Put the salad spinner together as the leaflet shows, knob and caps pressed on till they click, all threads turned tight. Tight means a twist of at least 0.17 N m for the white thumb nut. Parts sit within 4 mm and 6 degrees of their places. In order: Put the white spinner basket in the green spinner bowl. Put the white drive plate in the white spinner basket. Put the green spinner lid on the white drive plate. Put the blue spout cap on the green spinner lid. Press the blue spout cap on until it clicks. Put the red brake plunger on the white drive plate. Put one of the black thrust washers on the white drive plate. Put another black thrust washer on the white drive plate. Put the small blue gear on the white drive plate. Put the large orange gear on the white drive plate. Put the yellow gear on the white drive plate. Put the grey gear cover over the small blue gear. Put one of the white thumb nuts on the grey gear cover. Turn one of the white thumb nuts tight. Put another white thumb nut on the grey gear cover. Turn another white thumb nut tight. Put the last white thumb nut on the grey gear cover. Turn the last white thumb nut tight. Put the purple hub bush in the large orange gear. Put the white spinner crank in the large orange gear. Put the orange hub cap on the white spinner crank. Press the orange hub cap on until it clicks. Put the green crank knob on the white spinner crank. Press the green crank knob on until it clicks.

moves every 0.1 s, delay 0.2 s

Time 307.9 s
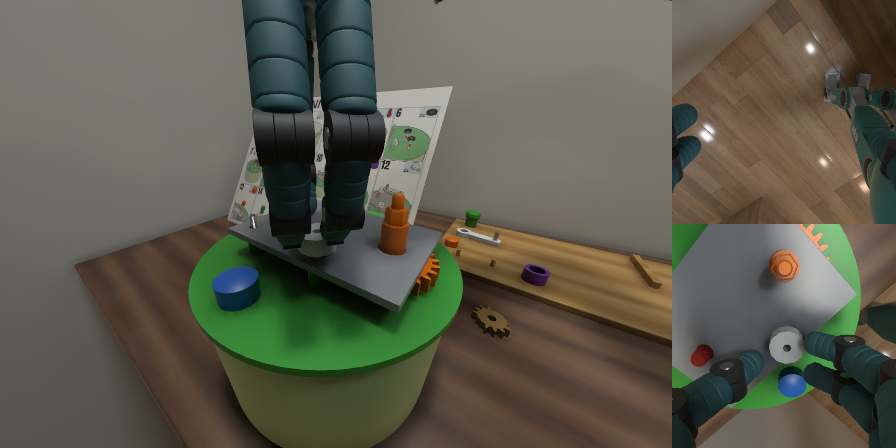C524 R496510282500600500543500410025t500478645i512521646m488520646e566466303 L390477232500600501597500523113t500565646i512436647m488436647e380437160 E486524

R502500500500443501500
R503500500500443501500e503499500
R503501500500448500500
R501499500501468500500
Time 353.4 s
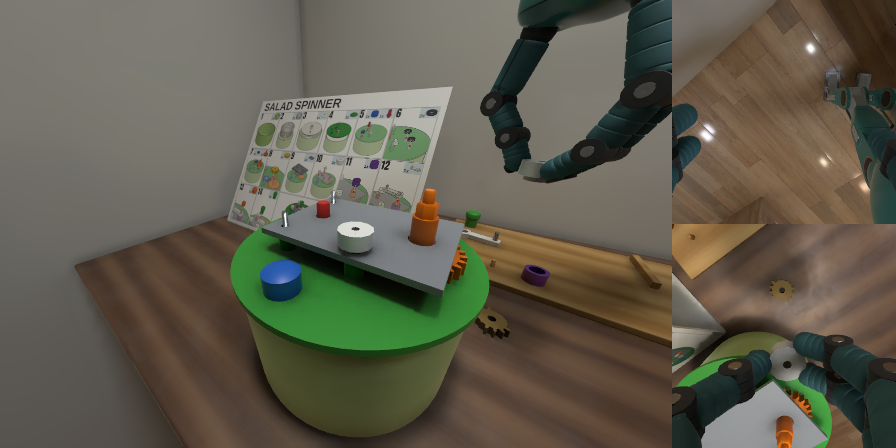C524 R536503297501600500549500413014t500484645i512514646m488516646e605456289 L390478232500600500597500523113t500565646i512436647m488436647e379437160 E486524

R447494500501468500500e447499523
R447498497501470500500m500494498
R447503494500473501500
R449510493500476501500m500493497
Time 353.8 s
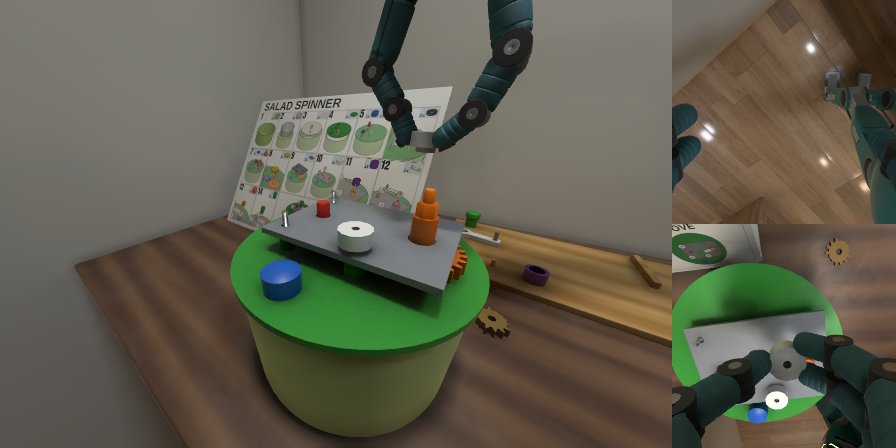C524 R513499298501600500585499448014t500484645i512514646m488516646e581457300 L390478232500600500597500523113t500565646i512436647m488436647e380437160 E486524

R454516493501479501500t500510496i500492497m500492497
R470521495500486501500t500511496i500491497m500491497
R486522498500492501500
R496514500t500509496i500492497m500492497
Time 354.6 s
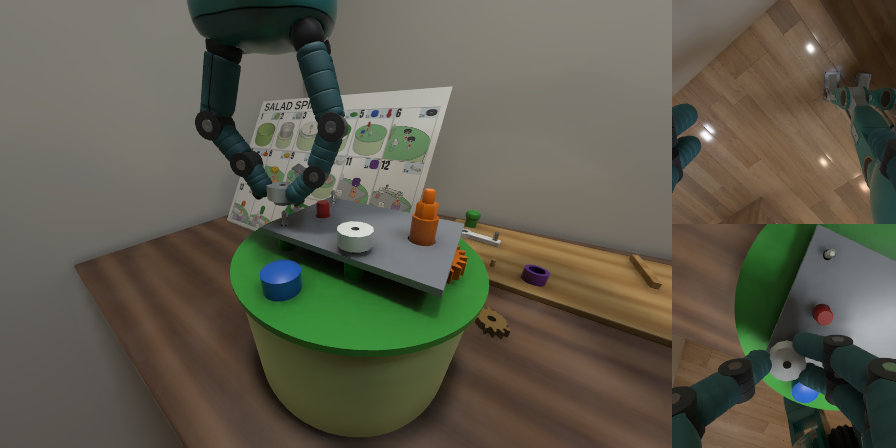C524 R489509295500600500599500485014t500483645i512514646m488516646e562464303 L390478232500600501597500523113t500565646i512436647m488436647e379437160 E486524

hold
R500502499
R500504498
R500505498
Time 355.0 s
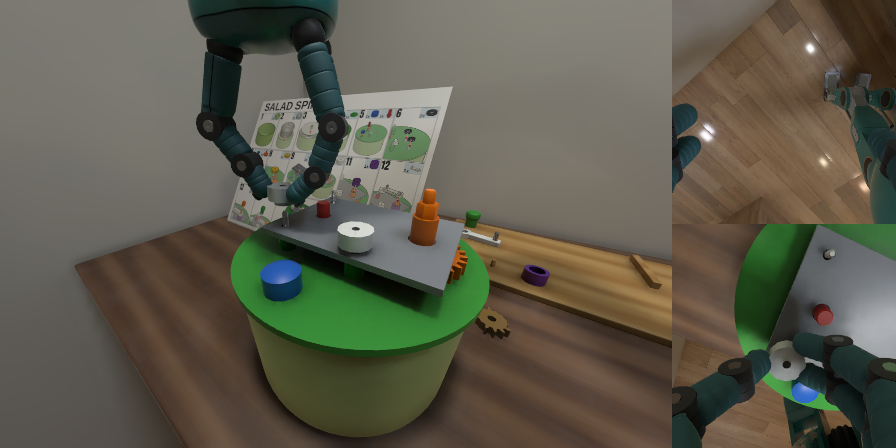C524 R489510295500600500599500485014t500483645i512514646m488516646e562464303 L390478232500600500597500523113t500565646i512436647m488436647e380437160 E486524

R500504499
R500504500
R500505500
R500506500
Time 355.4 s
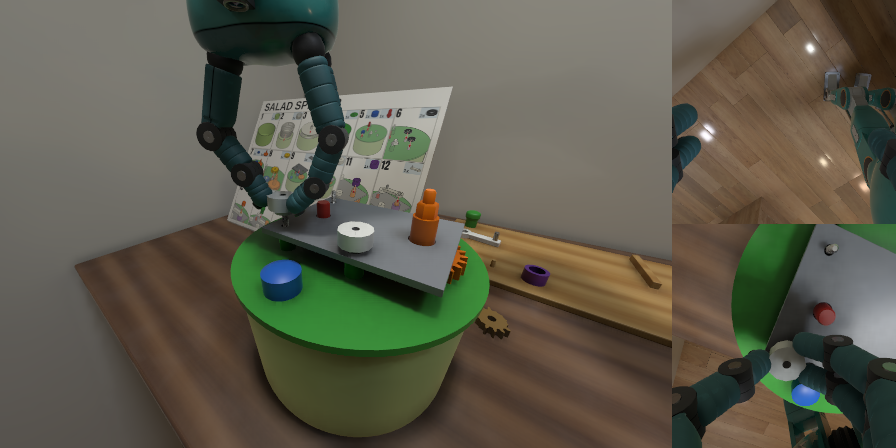C524 R489511295500600500599500485014t500483645i512514646m488516646e562465303 L390478232500600500597500523113t500565646i512436647m488436647e380437160 E486524

R500507500
hold
Rt500509497
Rt500510496i500493497m500493498
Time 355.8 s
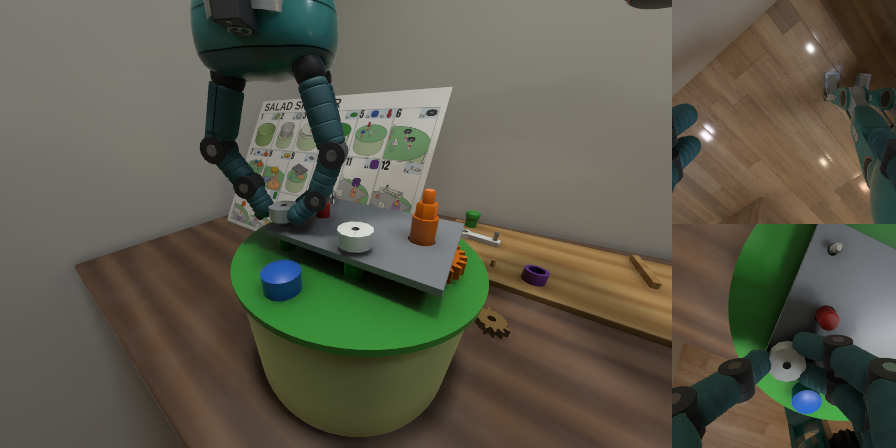C524 R489513295500600500599500485014t500484645i512514646m488516646e562466303 L390478232500600500597500523113t500565646i512436647m488436647e380437160 E486524

Rt500511496i500492497m500492498
R500502500500504500500t500512495i500491497m500491497
R500502501500525500500e501497500
R501502501500547500500
R501502501500557500500
R501502501499559500500
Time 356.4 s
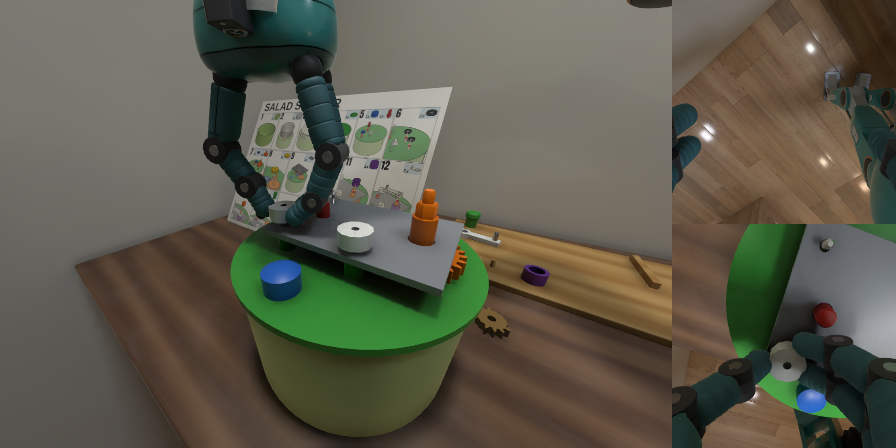C524 R489513295500600500592500460014t500484645i512514646m488516646e562465303 L390478232500600500597500523113t500565646i512436647m488436647e379437160 E486524

R501502501499560499500
R501502501499560499500e501496500
R501502501500559499500
R501502501500559500500
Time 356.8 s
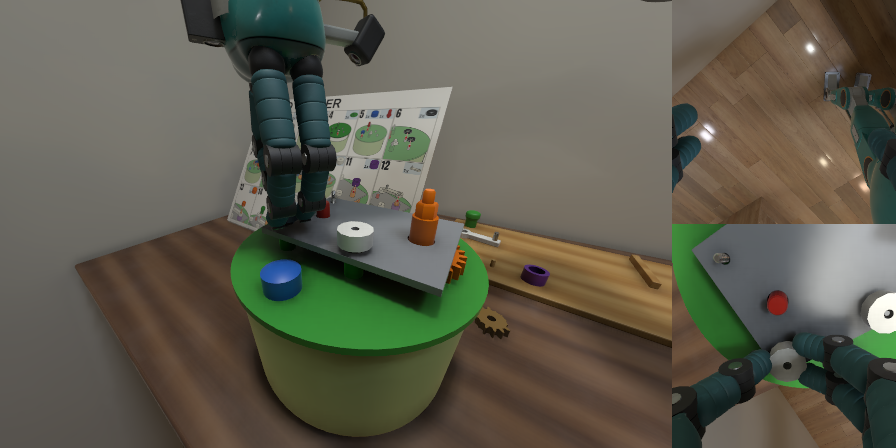C524 R490513295500600500516500401014t500484645i512514646m488516646e563464303 L390478232500600500597500523113t500565646i512436647m488436647e379437160 E486524

R501502500500560500500
R501502500500560499500
R501502500500560499500
R501502500500560499500e501495500
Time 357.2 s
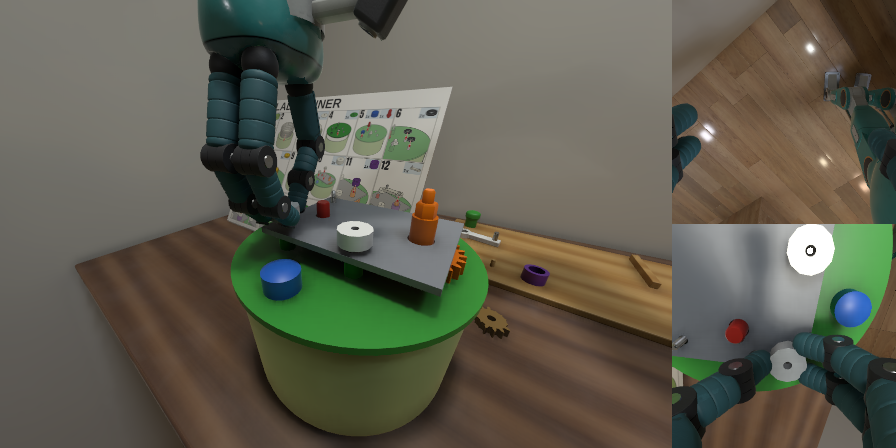C524 R490513295500600500434500425014t500484645i512514646m488516646e563464303 L390478232500600500597500523113t500565646i512436647m488436647e379437160 E486524

R501502501500559500500
R500502501499559500500
R500502500499560499500
R500502500500560499500
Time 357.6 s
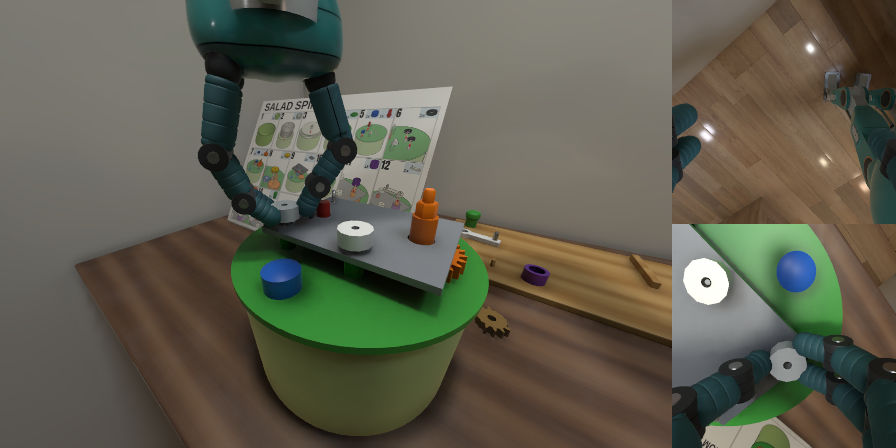C524 R490513294500600500400500493014t500484645i512514646m488516646e564462303 L390478232500600501597500523113t500565646i512436647m488436647e380437160 E486524

R500502500500559499500
R500502501500560500500e500494499
R500502501499560500500
R500502501499560499500
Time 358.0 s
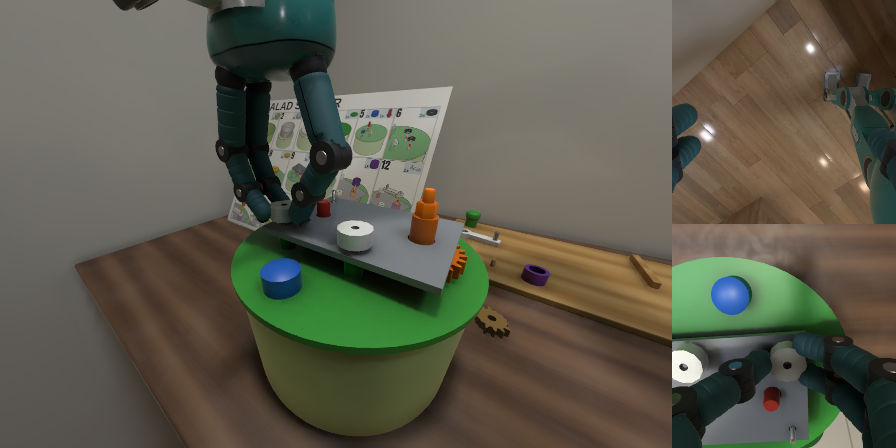C524 R490513294500600500432500574014t500484645i512514646m488516646e563460303 L390478232500600501597500523113t500565646i512436647m488436647e380437160 E486524

R500503501499560499500
R500502501500559499500
R500502502500559499500
R500502502499557500500e500494499
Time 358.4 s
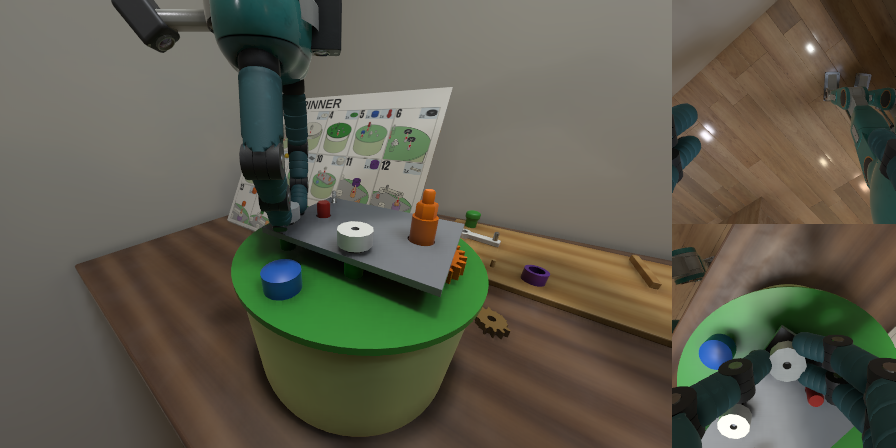C524 R489513294500600500526500596014t500484645i512514646m488516646e563459303 L390478232500600500597500523113t500565646i512436647m488436647e380437160 E486524

R500502501499547500500
R501502501500533499500t500509497i500494498m500494498
R500502501500518499500t500503499i500498499m500498499
Rt500499500i500501500m500501500
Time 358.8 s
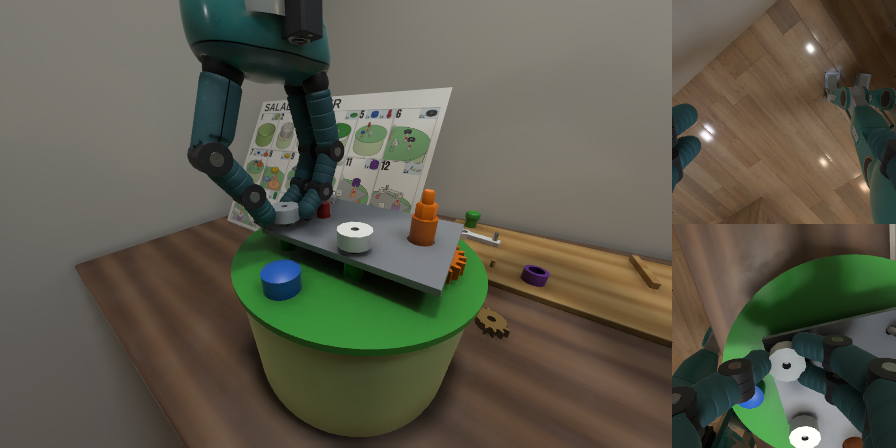C524 R489514295500600500582500558014t500484645i512513646m488516646e563457303 L390478232500600501597500523113t500565646i512436647m488436647e379438160 E486524

Rt500498500i500502500m500502500
Rt500497500i500503500m500503500
Ri500503500m500503500
hold
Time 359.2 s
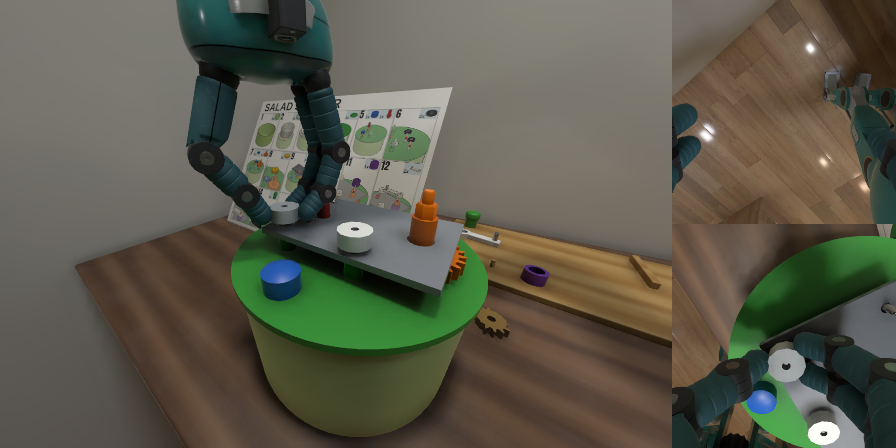C524 R489514295500600500585500553019t500481645i512515646m488518646e563457303 L390478232500600500597500523113t500565646i512436647m488436647e379438160 E486524

Ri500503500
R500499500t500499500i500503500
R500494500
R500488500500496500500i500502501m500501501
R499491499500476501500t500499501
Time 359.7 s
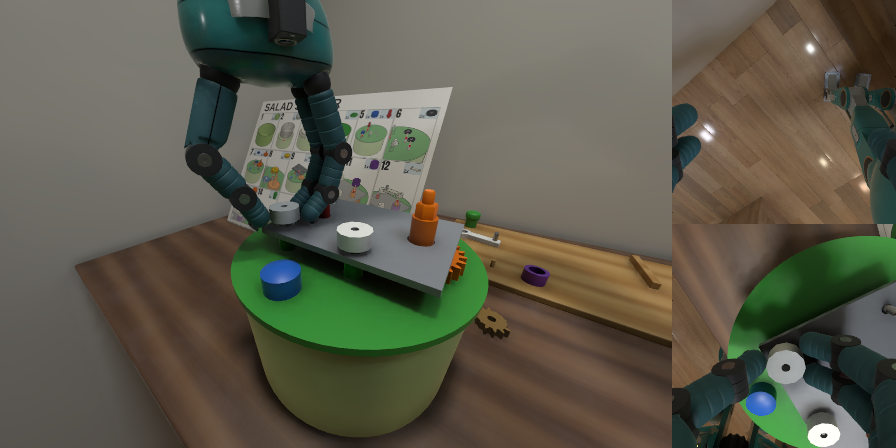C524 R489514295501600500585500553023t500479645i512519646m488520646e563456302 L390478232500600501597500523113t500565646i512436647m488436647e380438160 E486524

R498497497500455501500t500499500
R499501497500446500500t500499500
R500500499500444500500
R501500500500444500500e500503501
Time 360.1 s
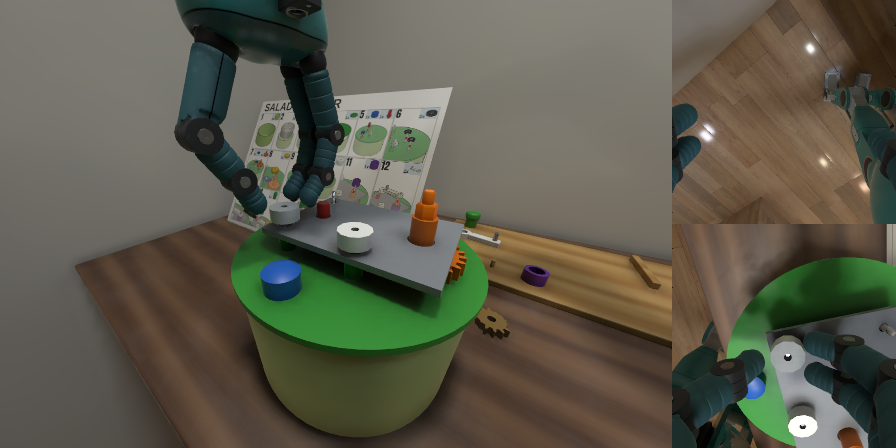C524 R489511294500600500543500590026t500478645i512521647m488521647e562457303 L390478232500600500597500523113t500565646i512436647m488436647e379438160 E486524

R501500500500443500500
R500500500501443501500
R500500501500444501500
R501501501500444500500e500503500
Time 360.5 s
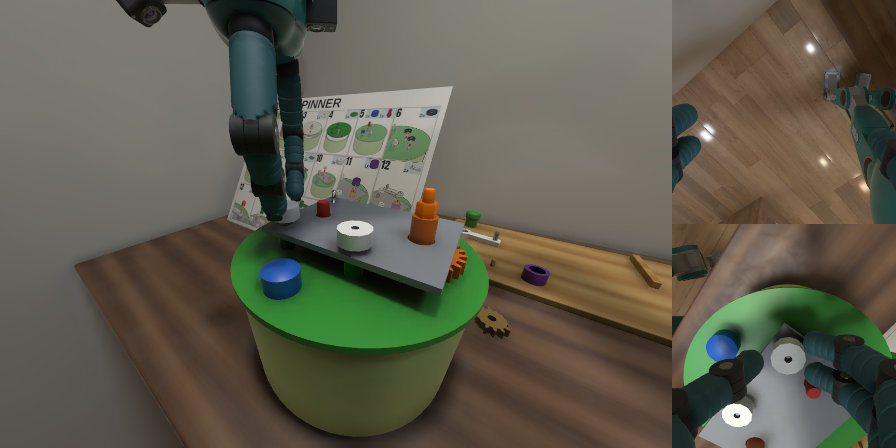C524 R489510294500600500459500591026t500478645i512521647m488521647e562459303 L390477232500600501597500523113t500565646i512436647m488436647e380437160 E486524

R501500501500443500500
R500500500500444500500
R500501500500444501500
R500500501501443501500
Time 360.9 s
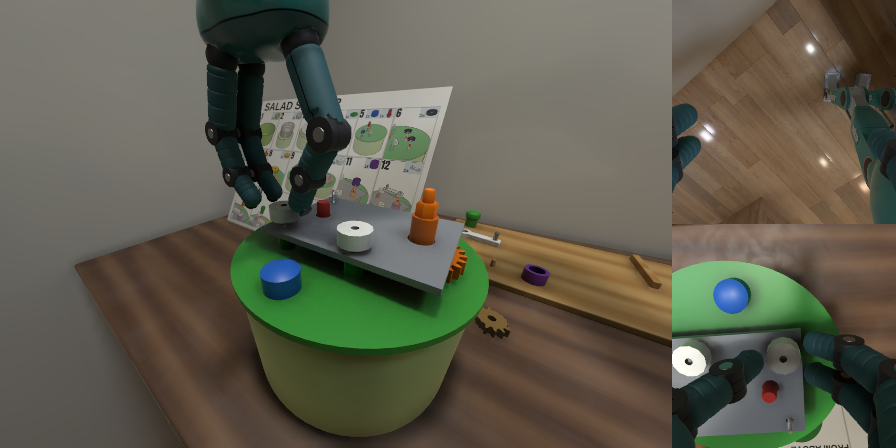C524 R489510294500600500404500529026t500478645i512521647m488521647e562461303 L390478232500600501597500523113t500565646i512436647m488436647e380437160 E486524

R500500501501444500500e499501500
R499500500500444500500
R499500500500443500500
R500500501500443500500
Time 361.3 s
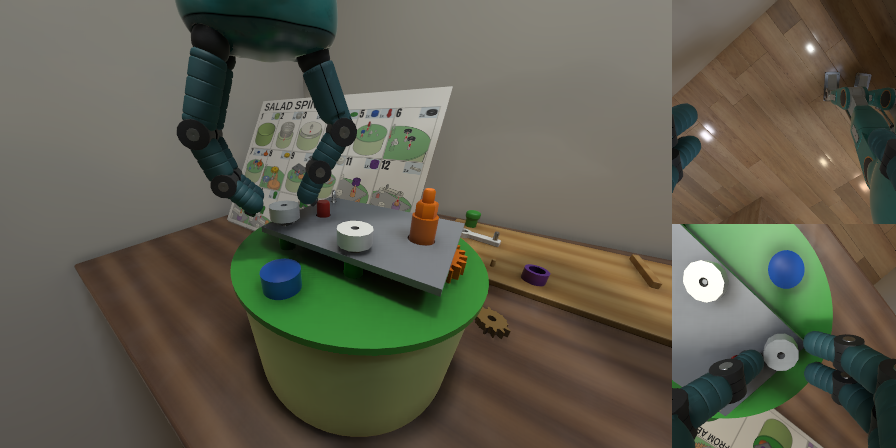C524 R489510294500600500415500447026t500478645i512521647m488521647e562462303 L390478232500600501597500523113t500565646i512436647m488436647e380437160 E486524

R500500501500444500500
R499500500500444501500e500501500
R499500500501444501500
R500500500501444501500
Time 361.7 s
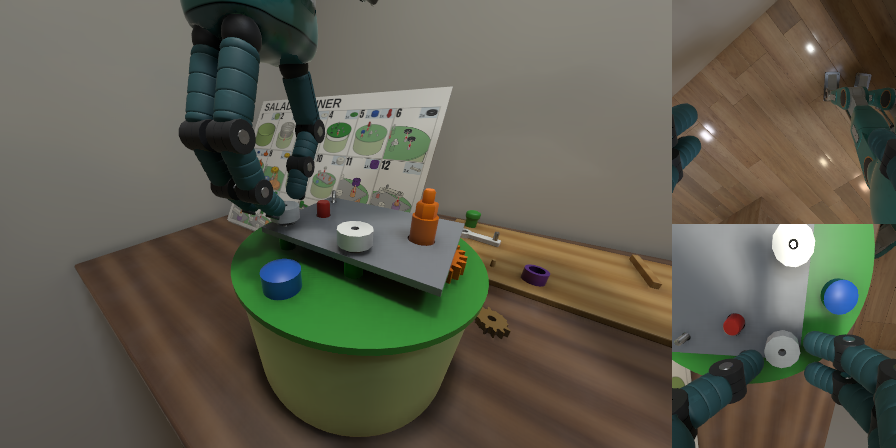C524 R489510294500600500485500401026t500478645i512521647m488521647e561464303 L390478232500600500597500523113t500565646i512436647m488436647e380437160 E486524

R500500500500443500500
R500500501500443500500
R501501501501444500500e501501500
R502501501501444501500
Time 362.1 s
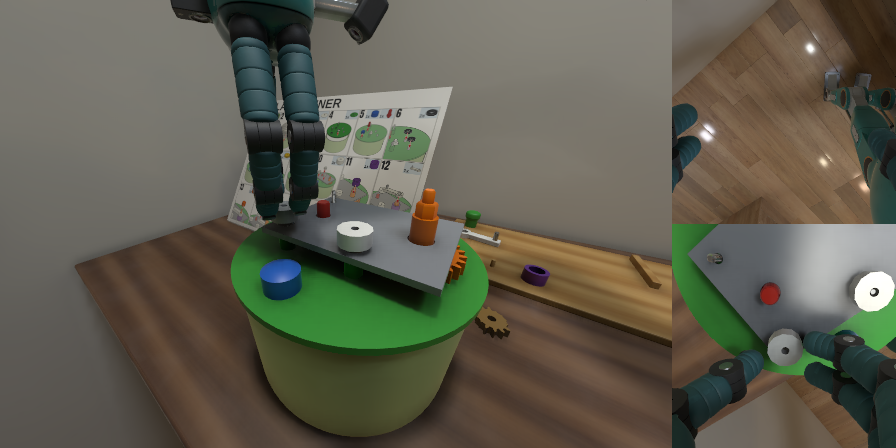C524 R489510295500600500557500418026t500478645i512521647m488521647e561466303 L390478232500600500597500523113t500565646i512436647m488436647e379437160 E486524

R502499500500448501500
R501500500500467500500
hold
hold
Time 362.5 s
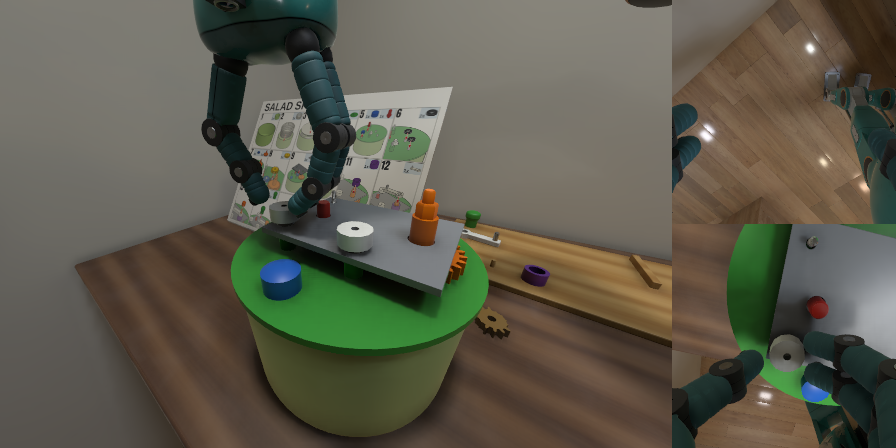C524 R489510295500600500599500485026t500478645i512521647m488521647e562466303 L390478232500600500597500523113t500565646i512436647m488436647e379437160 E486524

R500500500500500500500
hold
R500501500
R500506499
R500511499t500504500i500495500m500495500
R500509499t500505500m500494500
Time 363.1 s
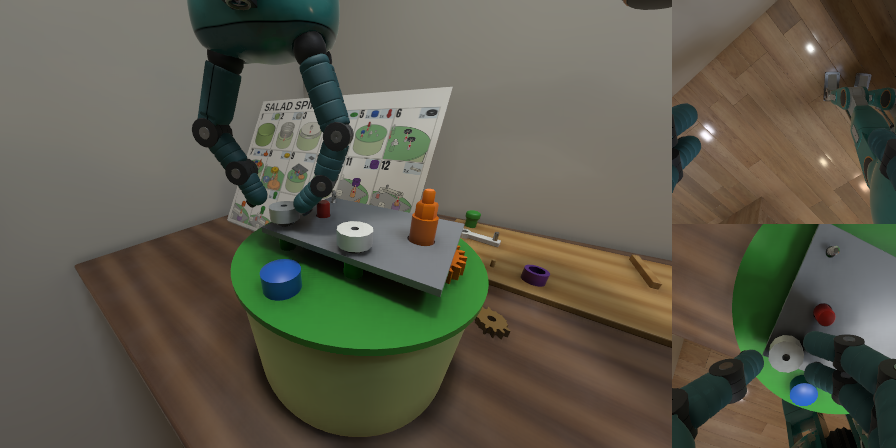C524 R489512295500600500599500486026t500478645i512521647m488521647e562467303 L390478232500600501597500523113t500565646i512436647m488436647e380437160 E486524

Ri500494500m500494500
Rt500505500i500496500m500496500
Rt500504499i500497499m500496499
Rt500508497i500494497m500493497
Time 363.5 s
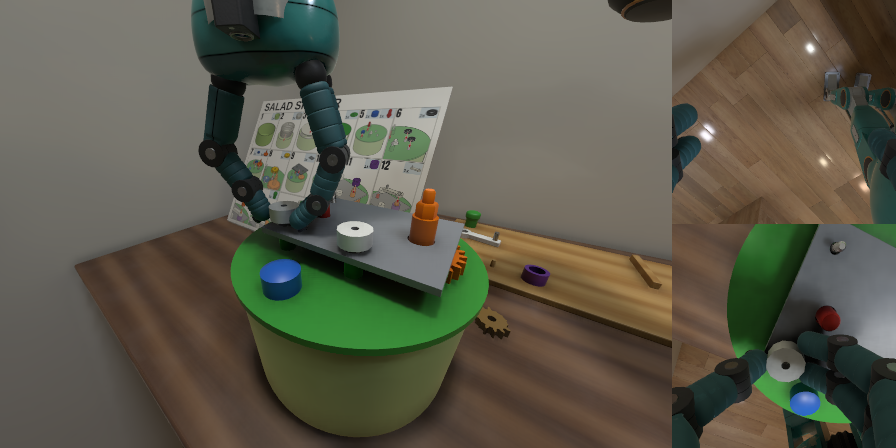C524 R489514295500600500599500486016t500482646i512516647m488516647e562468303 L390478232500600501597500523113t500565646i512436647m488436647e380437160 E486524

R500500500500504500500t500511495i500491496m500491496
R501500501500525500500
R501500501499547500500t500511495
R501500501499557499500e501496500
R501500501500559499500
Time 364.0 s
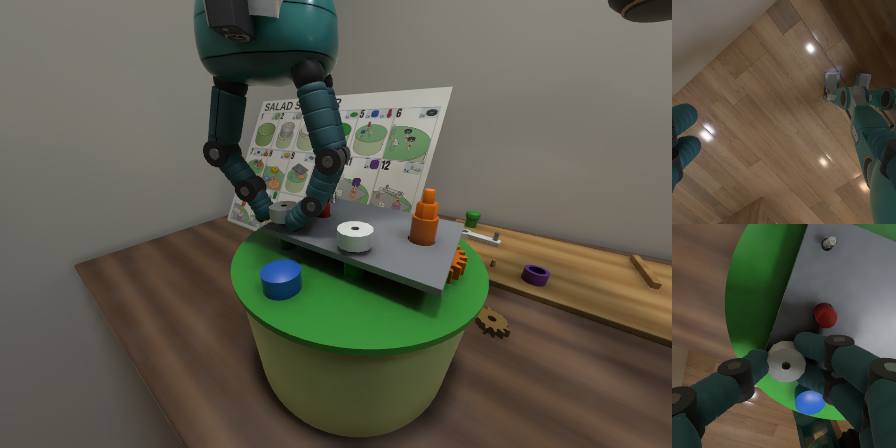C524 R490514295500600500592500461014t500483645i512514646m488515646e562469303 L390478232500600500597500523113t500565646i512436647m488436647e380437160 E486524

R501500501500558499500
R501499501500558500500
R501499500500559500500
R501500500500559500500
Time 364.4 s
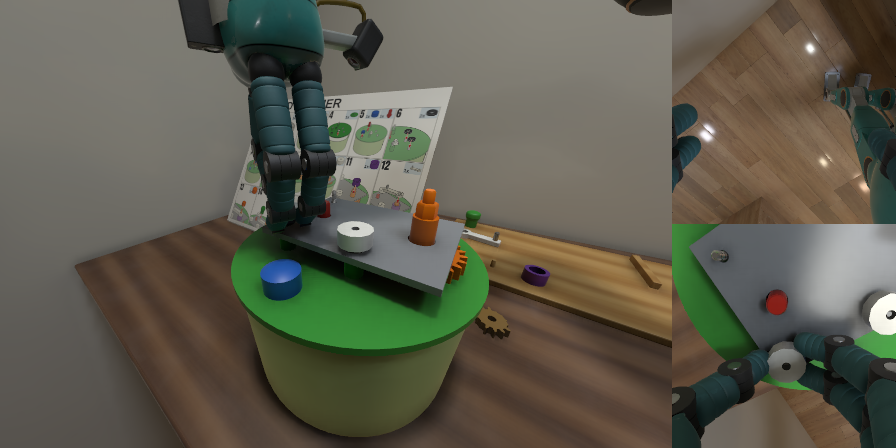C524 R490514295500600500529500404014t500484645i512514646m488515646e563467303 L390478232500600501597500523113t500565646i512436647m488436647e380437160 E486524

R501500500499559499500
R501500500499559499500e501495500
R501500500500559499500
R501499500500559500500
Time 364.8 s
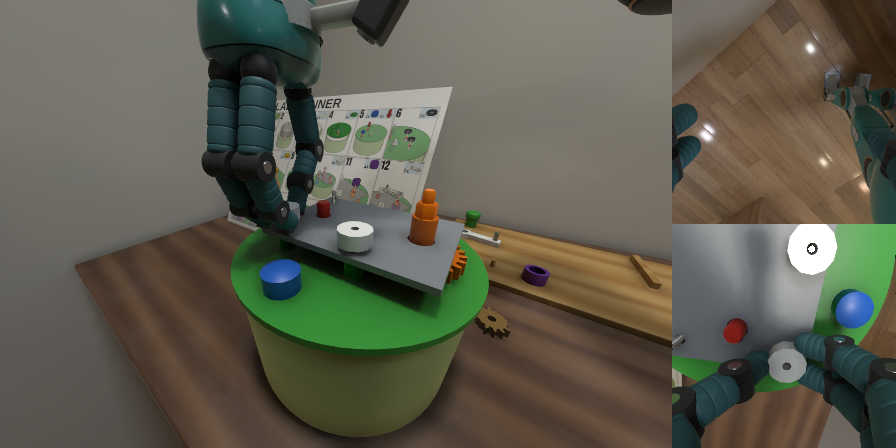C524 R490514295500600500443500418014t500484645i512515646m488515646e563466303 L390478232500600500597500523113t500565646i512436647m488436647e380437160 E486524

R501499499500559500500
R500500499499559500500
R500500500499558500500
R500500500500558499500
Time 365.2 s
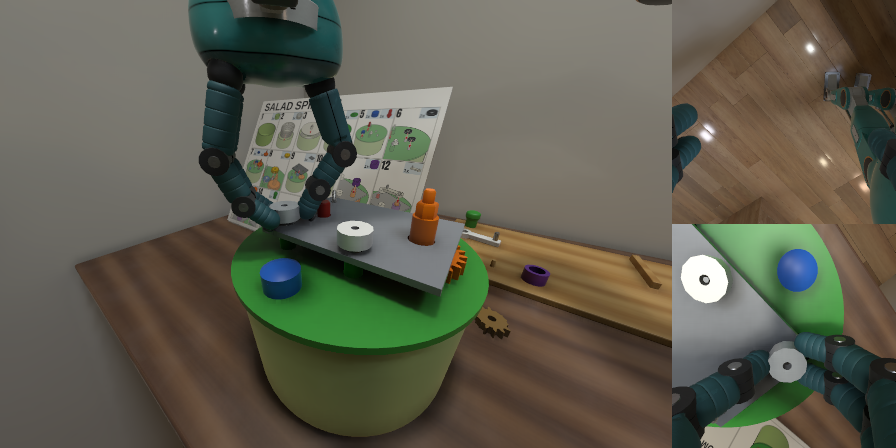C524 R490514295500600500400500505014t500484644i512515646m488515646e563466303 L390478232500600500597500523113t500565646i512436647m488436647e380437160 E486524

R500500500500559499500e500494500
R500499500499559500500
R500499500499559500500
R500500500500559499500
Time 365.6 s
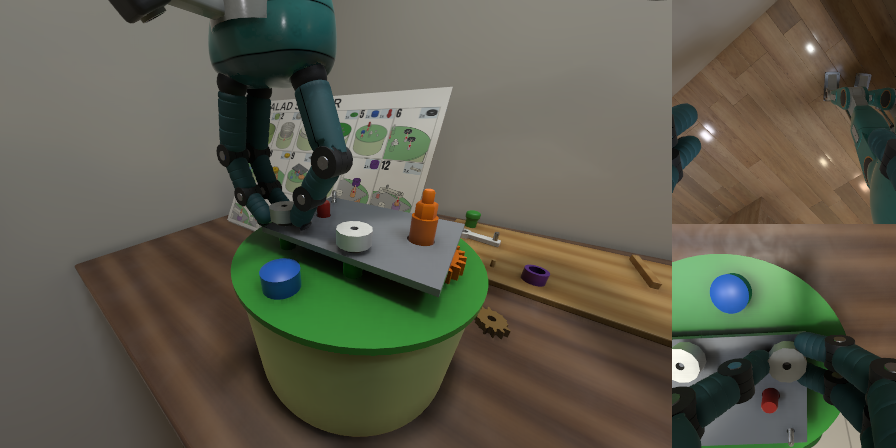C524 R490514294500600500441500580014t500484644i512515646m488515646e563464303 L390478232500600500597500523113t500565646i512436647m488436647e380437160 E486524

R500500500500559499500
R500500500500559500500
R500500501500559500500
R500499501499557499500
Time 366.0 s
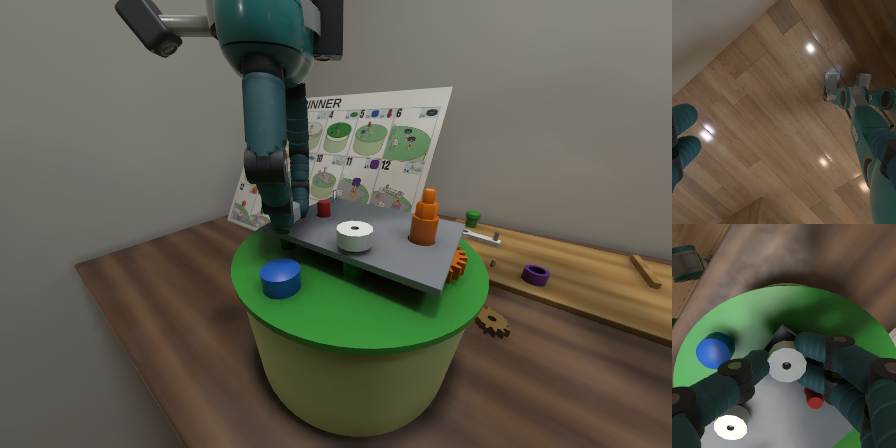C524 R490514294500600500515500599014t500484645i512515646m488515646e563463303 L390478232500600501597500523113t500565646i512436647m488436647e380437160 E486524

R500499501499546499500e500494500
R500500501500533500500t500508497i500494498m500493498
R501500500500518500500t500503499i500498499m500498499
R501500500500506500500t500499500i500501500m500501500
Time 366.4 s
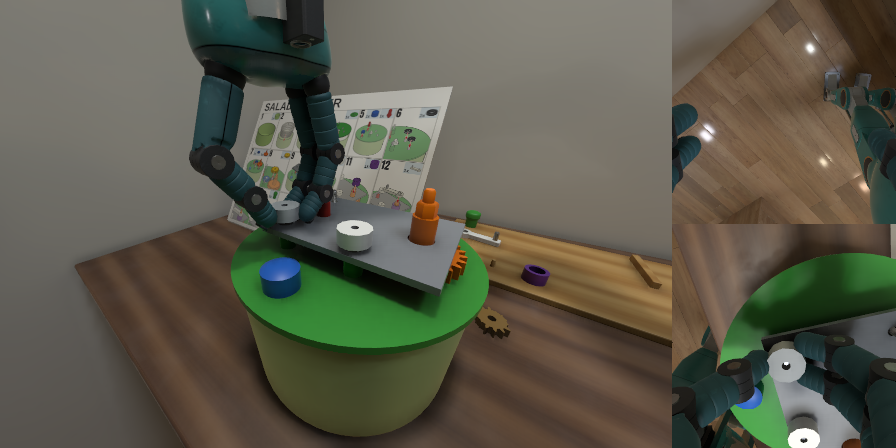C524 R490514295500600500579500562014t500483645i512514646m488515646e563461303 L390478232500600500597500523113t500565646i512436647m488436647e380437160 E486524

Rt500498500i500503500m500502500
Rt500497500i500504500m500504500
Rm500503500
hold
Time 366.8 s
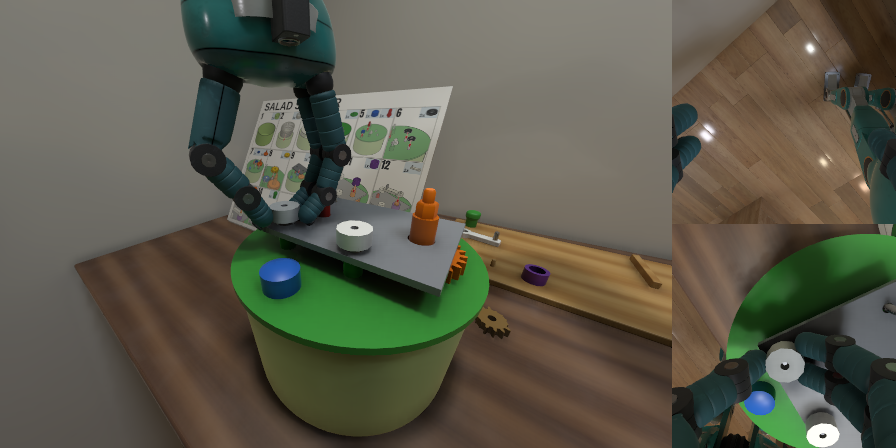C524 R490514295500600500585500553019t500481645i512516646m488516646e563461303 L390478232500600501597500523113t500565646i512436647m488436647e380437160 E486524

Ri500502500m500502500
R499498500m500502500
R500493500i500502500m500502500
R500488500500496500500t500499500
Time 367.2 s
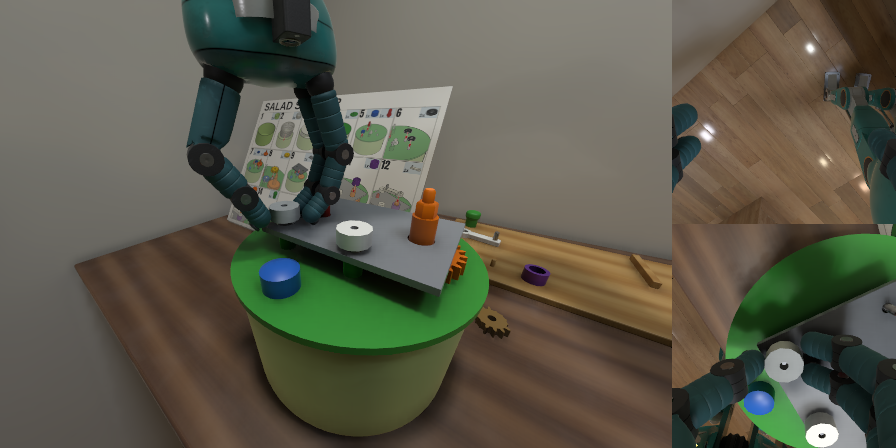C524 R490514295500600500585500553023t500479645i512519646m488520646e563461303 L390478232500600500597500523113t500565646i512436647m488436647e380437160 E486524

R498491498500476500500
R497497497500455500500
R498500498500446500500
R499500499500444501500
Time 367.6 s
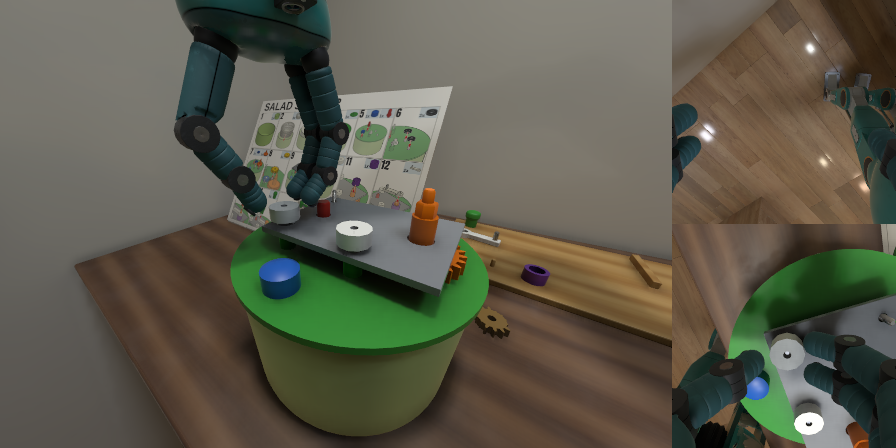C524 R489510294500600500552500585026t500478645i512521646m488521646e562460303 L390478232500600500597500523113t500565646i512436647m488436647e380437160 E486524

R500500500500443501500
R501500500501443501500e501501500
R501501500501444501500
R501500500500444500500
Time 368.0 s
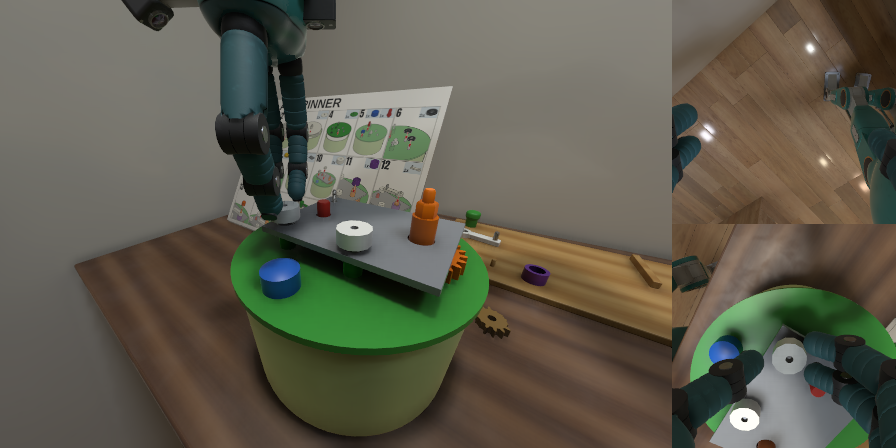C524 R489510294500600500480500598026t500478645i512521646m488521646e562462303 L390478232500600500597500523113t500565646i512436647m488436647e380437160 E486524

R500500500500444500500
R500500501500443500500
R501500501500443500500
R500500501500444501500e501500500
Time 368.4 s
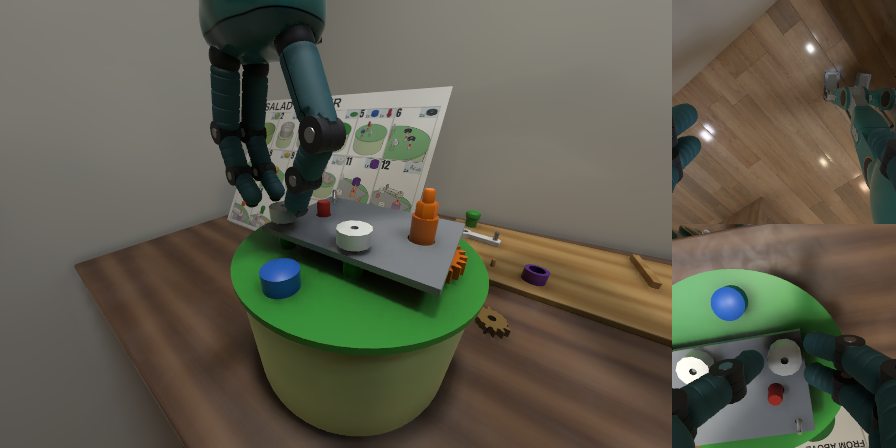C524 R489510294500600500408501539026t500478645i512521646m488521646e561464303 L390478232500600500597500523113t500565646i512436647m488436647e380437160 E486524

R500500500501444501500
R500500501501444501500
R500500501500444500500
R500500501500444500500
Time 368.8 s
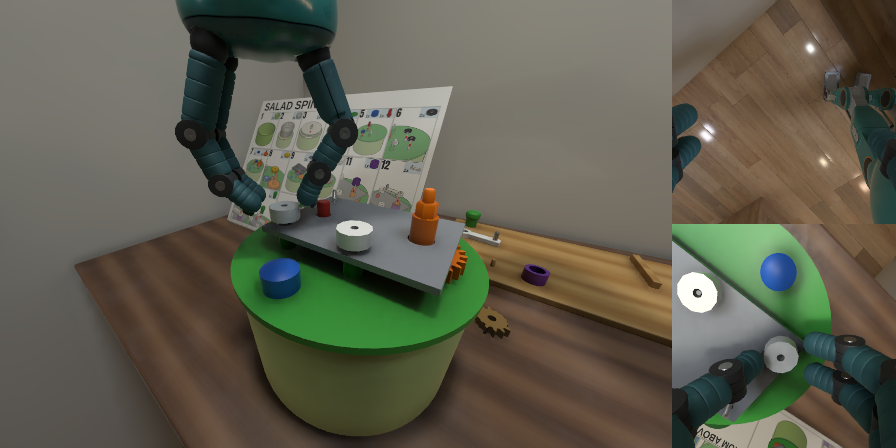C524 R489510294500600500406500466026t500478645i512521646m488521646e562465303 L390478232500600501597500523113t500565646i512436647m488436647e380437160 E486524

R499500500500443500500
R499500500501443501500
R499500500501444501500e500500500
R499500500500444500500e501491499
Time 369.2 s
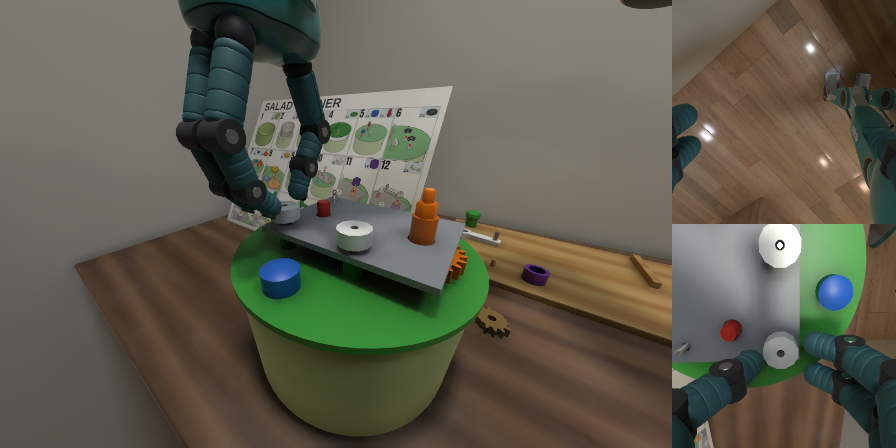C524 R489510294500600500475500403026t500478645i512521646m488521646e561467303 L390478232500600500597500523113t500565646i512436647m488436647e380437160 E486524

R499500500500444500500e501487499
R500500500501443501500
R501501500500443501500
R502499501500444500500
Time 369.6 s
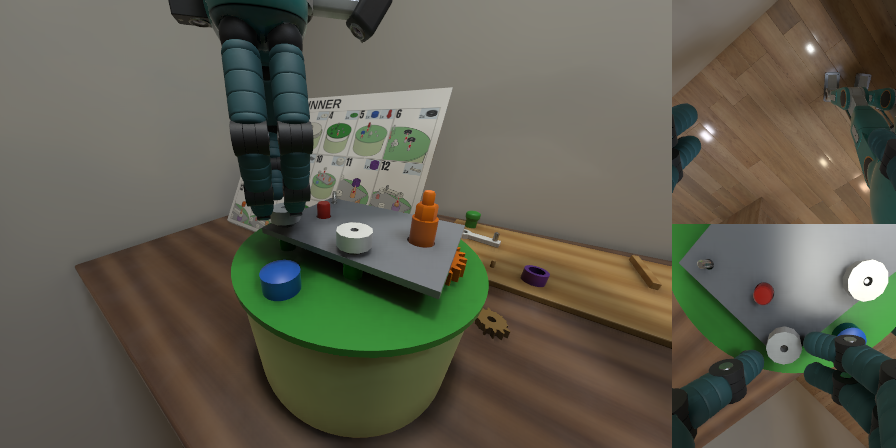C524 R489511294500600500557500418026t500478645i512521646m488521646e561464303 L390478232500600500597500523113t500565646i512436647m488436647e379437160 E486524

R502499501501444500500e501500500
R501500501501447501500
R501500501500467501500
R501501500500489500500
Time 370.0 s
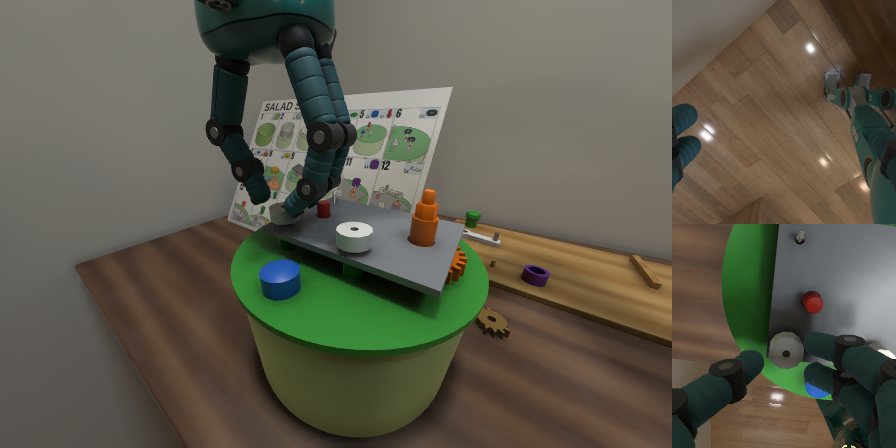C524 R489511295500600500598500482026t500478645i512521646m488521646e562465303 L390478232500600501597500523113t500565646i512436647m488436647e380438160 E486524

hold
hold
R500506500
R500512500t500503500i500497500m500496500
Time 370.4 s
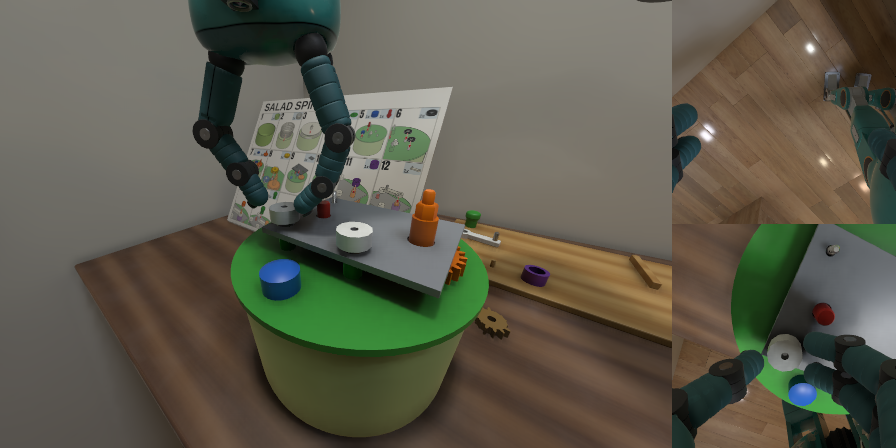C524 R490511295500600500599500486026t500478645i512521646m488521646e562465303 L390478232500600500597500523113t500565646i512436647m488436647e380437160 E486524

R500509500t500504500i500496500m500495500
R500503500
Rt500504500i500496500m500495500
Rt500499500i500496500m500499500
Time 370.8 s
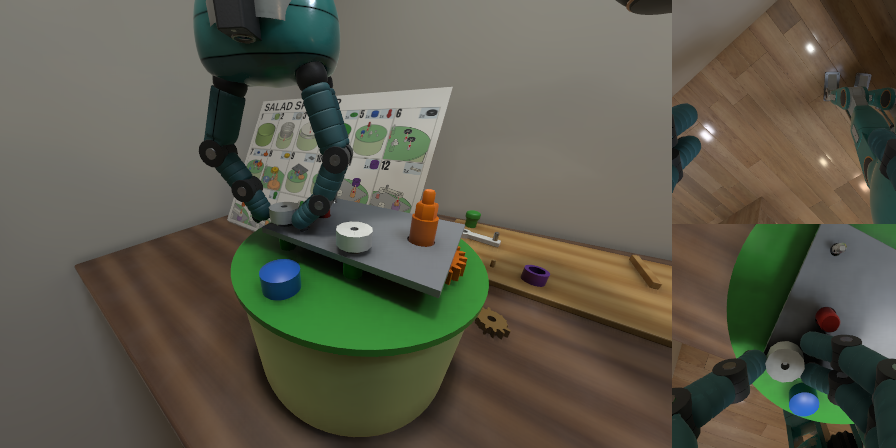C524 R490514295500600500599500486018t500481645i512517646m488517647e562467303 L390478232500600501597500523113t500565646i512436647m488436647e380438160 E486524

Rt500501499i500499500m500499499
R500500500t500506498i500498499m500496498
Rt500510497i500496498m500493498
R500500500500504500500t500507498i500497499m500495499
R500500500500525500500t500507497i500496498m500494498
R501500501500547500500i500496499
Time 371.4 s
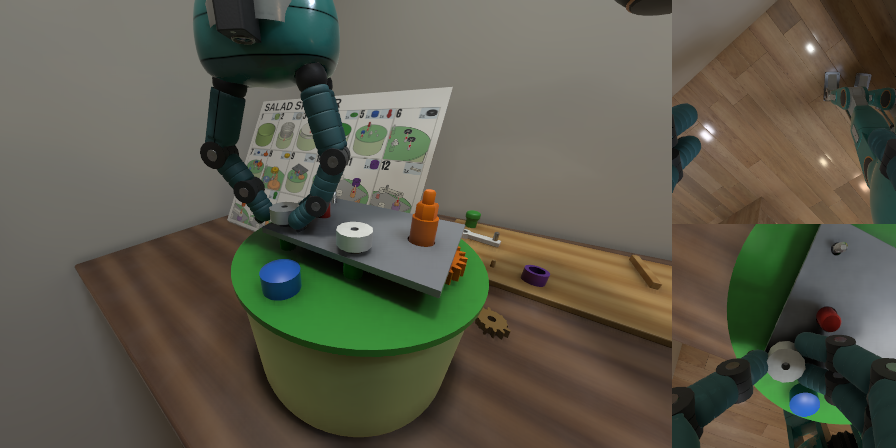C524 R490514295500600500599500484015t500483645i512515646m488516646e562467303 L390478232500600500597500523113t500565646i512436647m488436647e380437160 E486524

R501500501499556499500t500508498i500495499m500493498
R501499501499558499500e501495500
R501500500500559499500t500510497i500494498m500492498
R501500500500559500500t500511496m500491497
